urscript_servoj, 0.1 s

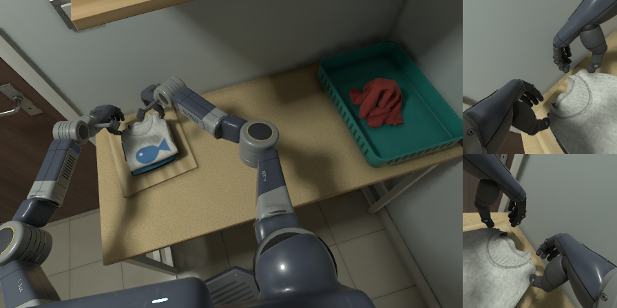R joints 12 79 -81 35 80 -41 1, 759 -73 890, 11 12 -99, 92 37 15, 42, tips 14 16 124, 21 73 125, 4 73 125, -13 74 121, -28 76 109. L joints 10 80 -83 35 80 -40 4, 757 61 890, 11 -12 -99, -92 36 -15, 38, tips 15 -20 124, 21 -73 125, 4 -73 125, -12 -74 122, -27 -75 109. Torso joints 531. Base. Camera 68 -142 1687, 45 -12 -88, -41 -91 -9
servoj([0.2035, 1.3856, -1.4136, 0.6128, 1.3965, -0.7090, 0.0117]) # right
rq_move(143) # right
set_thumb([0.014, 0.016, 0.124]) # right
set_index([0.021, 0.073, 0.125]) # right
set_middle([0.004, 0.073, 0.125]) # right
set_ring([-0.013, 0.074, 0.121]) # right
set_little([-0.028, 0.076, 0.109]) # right
servoj([0.1818, 1.3969, -1.4546, 0.6164, 1.3912, -0.6940, 0.0737]) # left
rq_move(155) # left
set_thumb([0.015, -0.020, 0.124]) # left
set_index([0.021, -0.073, 0.125]) # left
set_middle([0.004, -0.073, 0.125]) # left
set_ring([-0.012, -0.074, 0.122]) # left
set_little([-0.027, -0.075, 0.109]) # left
set_torso([0.531])
set_base([0.000, 0.000, 0.0000])

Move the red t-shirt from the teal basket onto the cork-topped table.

servoj([0.2252, 1.4002, -1.4064, 0.6505, 1.3741, -0.6934, 0.0389]) # right
rq_move(152) # right
set_thumb([0.015, 0.020, 0.124]) # right
set_index([0.021, 0.072, 0.125]) # right
servoj([0.2022, 1.4120, -1.4425, 0.6481, 1.3765, -0.6800, 0.0859]) # left
set_thumb([0.015, -0.021, 0.124]) # left
set_index([0.021, -0.072, 0.125]) # left
set_ring([-0.012, -0.073, 0.122]) # left
